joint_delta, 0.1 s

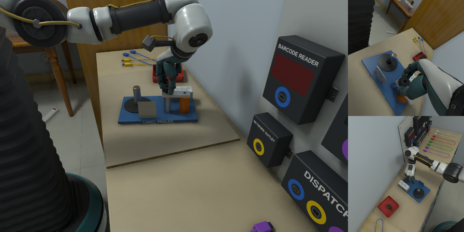R joints 54 17 45 47 -107 -95, 557 -296 115, -1 0 -100, -4 100 0, 27, tips 15 24 124, 24 66 126, 7 66 125, -10 40 66, -21 39 59. Torso joints 436. Base. Camera 311 -850 443, 36 73 -59, 90 -43 1

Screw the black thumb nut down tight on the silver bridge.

R409523659545549675485t500508499i500498500m499499500r500500499l500500500 B500500500
